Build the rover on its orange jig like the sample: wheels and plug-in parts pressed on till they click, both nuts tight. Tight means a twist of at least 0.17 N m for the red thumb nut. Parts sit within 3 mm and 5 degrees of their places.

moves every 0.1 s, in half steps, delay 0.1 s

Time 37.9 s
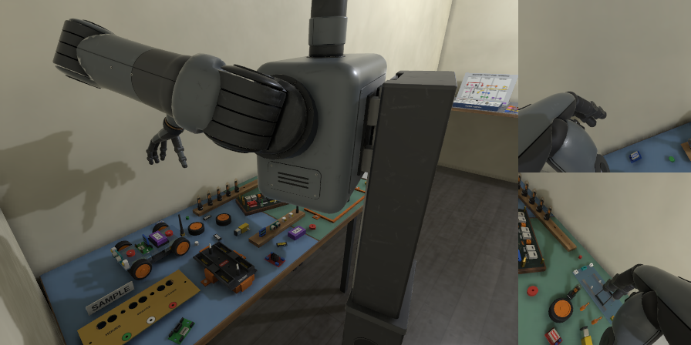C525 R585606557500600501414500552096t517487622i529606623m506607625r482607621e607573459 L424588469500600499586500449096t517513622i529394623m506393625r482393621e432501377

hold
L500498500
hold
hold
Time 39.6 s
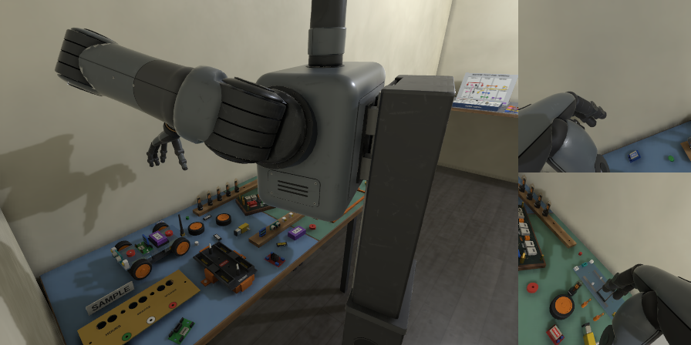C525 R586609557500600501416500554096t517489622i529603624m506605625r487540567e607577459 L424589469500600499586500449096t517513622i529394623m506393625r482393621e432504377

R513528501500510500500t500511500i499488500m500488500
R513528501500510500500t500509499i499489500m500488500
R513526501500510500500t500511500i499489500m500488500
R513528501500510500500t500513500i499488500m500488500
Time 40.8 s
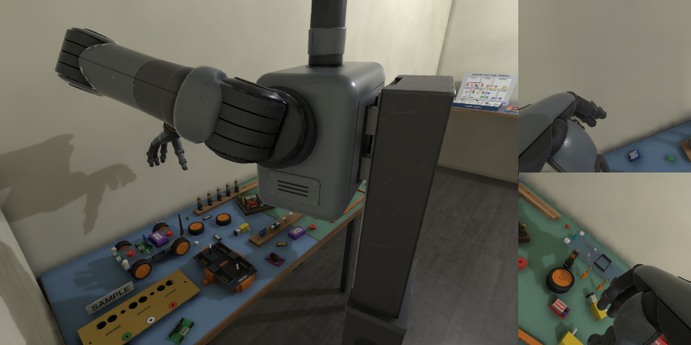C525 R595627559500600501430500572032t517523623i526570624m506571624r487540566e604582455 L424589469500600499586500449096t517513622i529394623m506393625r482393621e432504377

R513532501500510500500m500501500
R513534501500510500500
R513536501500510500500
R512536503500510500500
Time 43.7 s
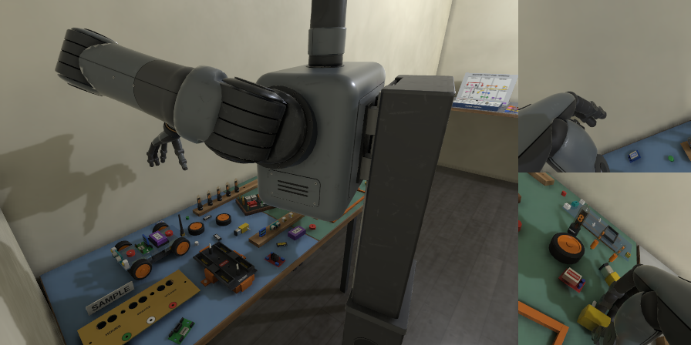C525 R598649559501600502439499579012t516533623i525561624m506561624r487540564e598587455 L424589469500600499586500449096t517513622i529394623m506393625r482393621e432504377

Rt505533485i498481492m500482491r500500497
Rt505529487i499483493m500484492r500500497
R498488499500498500500t504525491i499485495m500486494
R496466500500496500500t504523491i499486495m500487494r500501498
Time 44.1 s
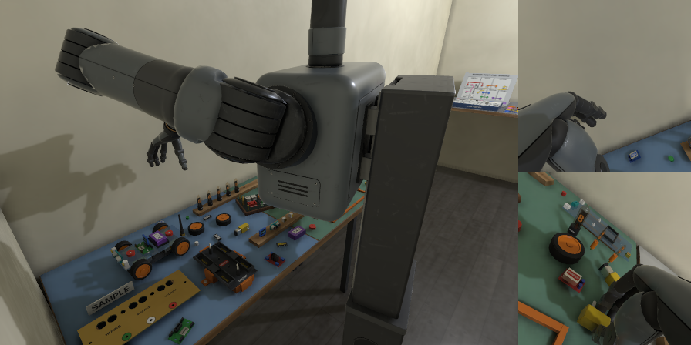C525 R598649559501600502439499579012t516532623i525561625m506561624r487540560e598587455 L424589469500600499586500449096t517513622i529394623m506393625r482393621e432504377

R479450496501488498500t503522492i499487495m500488495
R456444491500476500500t503521493i499488496
R433450482500466500500t503520493m500489495r500501499
R420458476500462500500t503522492
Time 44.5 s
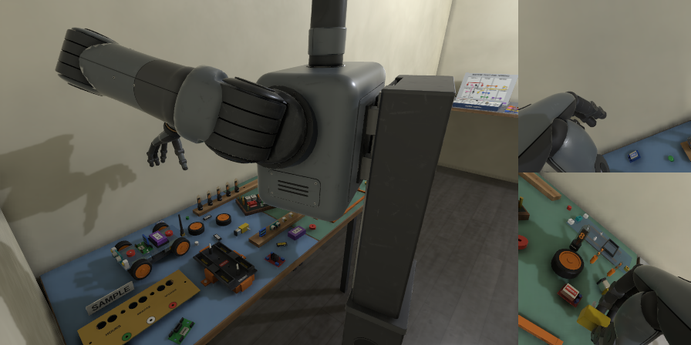C525 R593640558501600502432499573013t516531623i525561625m506561624r487541558e600585453 L424589469500600499586500449096t517513622i529394623m506393625r482393621e432504377

R414470468497464501500m500489495r500501499
R407476461497464501500t504524491i499486495m500487494r500501499
R404480457499466502500t504525490
R404482454499468502500e487510490
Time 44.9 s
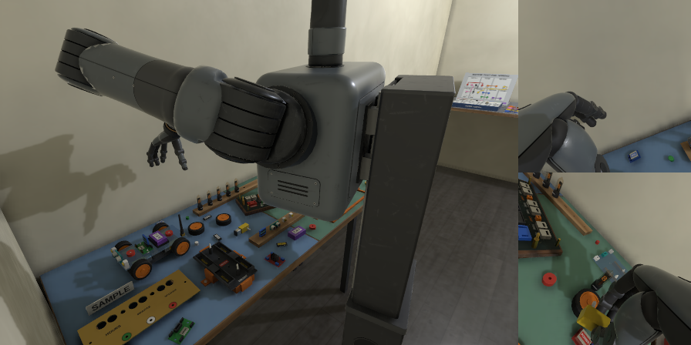C525 R574633551502600502414500552013t517531623i525561625m506561624r486542557e601585452 L424589469500600499586500449096t517513622i529394623m506393625r482393621e432504377

R403486451499472502500
R402488449499474502500
R405490448500476500500
R406492446499476502500
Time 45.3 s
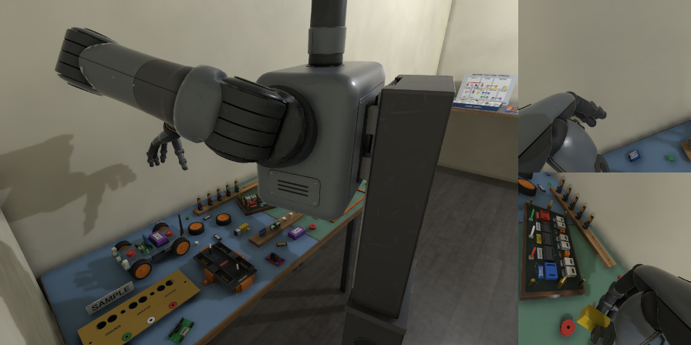C525 R553630541501600502405500532013t517531623i525561625m506561624r486543556e599587450 L424589469500600499586500449096t517513622i529394623m506393625r482393621e432504377

R407492445499478502500
R407492445499480502500
R408494443500482500500
R409496441500482500500e475516499
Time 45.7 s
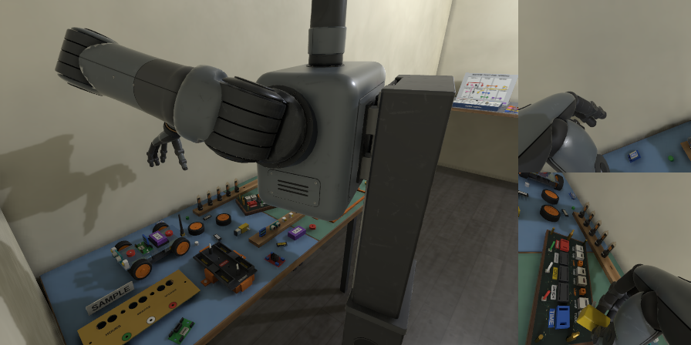C525 R533629529500600502401500516013t517531623i525561625m506561624r486543556e596589448 L424589469500600499586500449096t517513622i529394623m506393625r482393621e432504377

R410496439499482502500
R413494436499484502500
R415494433500484500500
R417496429500486500500
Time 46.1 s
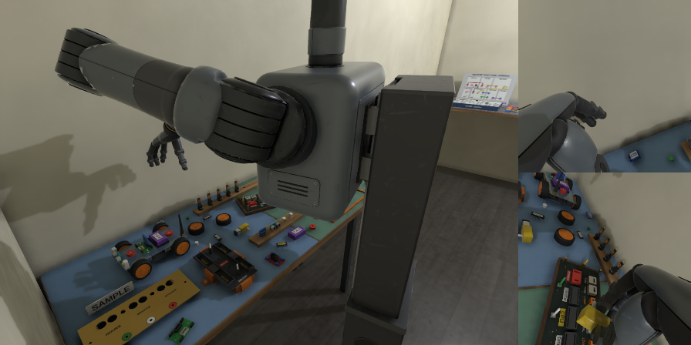C525 R514628516500600501400500503013t517531623i525561625m506561624r486543556e591592448 L424589469500600499586500449096t517513622i529394623m506393625r482393621e432504377

R421498427499486502500
R421496427499486502500e466516493
R425498423500486500500e465516492
R429498418500486500500e470512491
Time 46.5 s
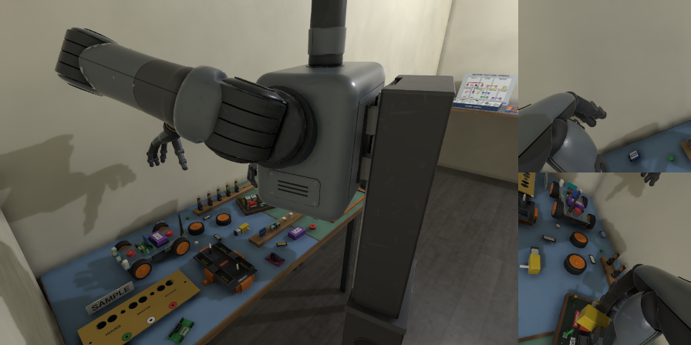C525 R496628501500600501400500492013t517531623i525561625m506561624r486543556e585595448 L424589469500600499586500449096t517513622i529394623m506393625r482393621e432504377

R435498412499486502500e473510490
R437496411499486502500e472510488
R444498408500486500500e472510485
R448498406500486500500
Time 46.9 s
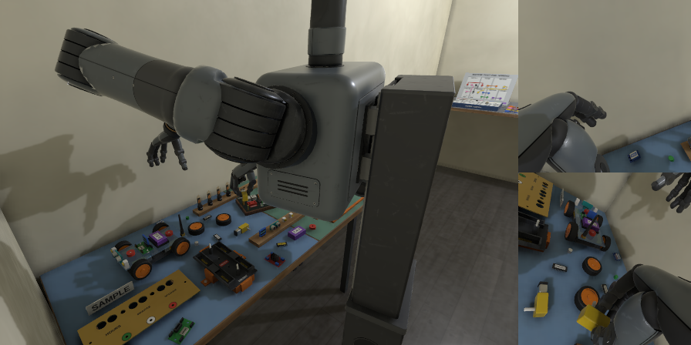C525 R481627482500600501402500482013t517532623i525561625m506561624r486543556e579598445 L424589469500600499586500449096t517513622i529394623m506393625r482393621e432504377

R452498404497486501500
R456498400499486502500e484504499
R465500398500484500500e491502511
R470500397500484500500e486502503
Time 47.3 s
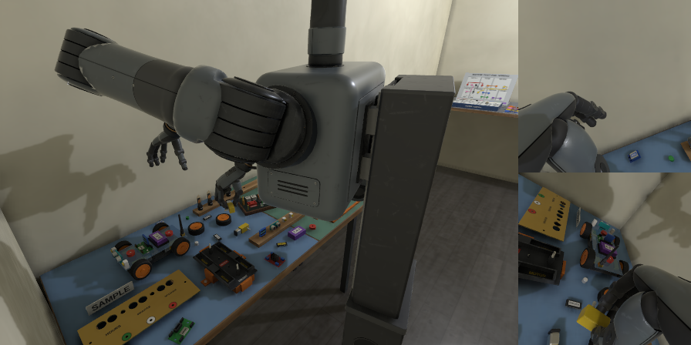C525 R470627461500600501404500472013t517532623i525561625m506561624r486543556e574599443 L424589469500600499586500449096t517513622i529394623m506393625r482393621e432504377

R477502396499484502500e484504488
R482502392499482502500e485504486
R489502392498480499500e486502510
R497502392498478499500e487500513
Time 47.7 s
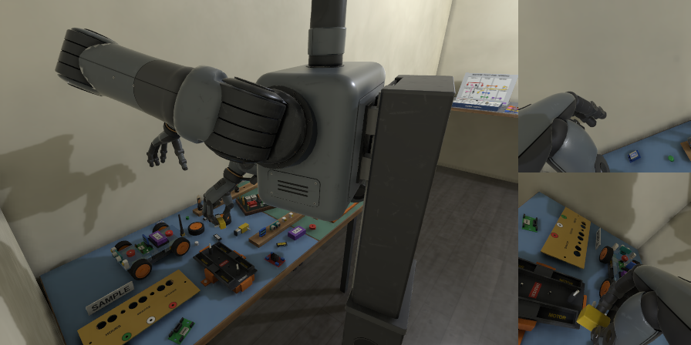C525 R465628439500600501408500460013t517532623i525561625m506561624r486543556e571600442 L424589469500600499586500449096t517513622i529394623m506393625r482393621e432504377

R505506394499476502500
R513510395499474502500
R524516397498472499500
R531524404498470499500t503524491
